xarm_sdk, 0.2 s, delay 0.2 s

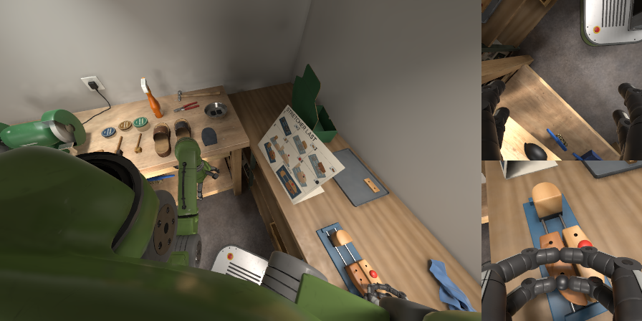R 218 -411 906, 67 26 -70, 37 -93 0, 0, tips 18 -8 130, 18 5 130, -18 14 131, -18 -14 131. L 350 299 920, 5 -6 -100, -99 9 -5, 126, tips 18 74 147, 18 -74 147, -18 -74 147, -18 74 147. Base. Camera 97 26 1594, 52 21 -83, 37 -93 0
right.set_servo_cartesian([217.7, -410.7, 905.8, 179.9, -45.9, 21.8])
right.set_gripper_position(0)
right.move_thumb(18.4, -8.2, 130.2)
right.move_index(18.4, 4.9, 129.8)
right.move_middle(-18.4, 14.0, 130.9)
right.move_ring(-18.4, -14.1, 130.7)
left.set_servo_cartesian([350.1, 298.9, 920.0, -177.0, -3.2, -95.1])
left.set_gripper_position(850)
left.move_thumb(18.4, 74.0, 146.6)
left.move_index(18.4, -74.1, 146.5)
left.move_middle(-18.4, -74.1, 146.5)
left.move_ring(-18.4, 74.1, 146.5)
base.move(0.0, 0.0, 0.0)

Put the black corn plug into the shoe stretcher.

right.set_servo_cartesian([229.8, -406.3, 895.9, 179.9, -45.8, 21.2])
right.move_thumb(18.4, -6.6, 129.7)
right.move_index(18.4, 2.7, 128.5)
right.move_middle(-18.4, 9.1, 128.7)
right.move_ring(-18.4, -9.3, 128.6)
left.set_servo_cartesian([350.2, 298.8, 919.8, -177.0, -3.2, -95.1])
base.move(0.0, 0.1, 0.0)
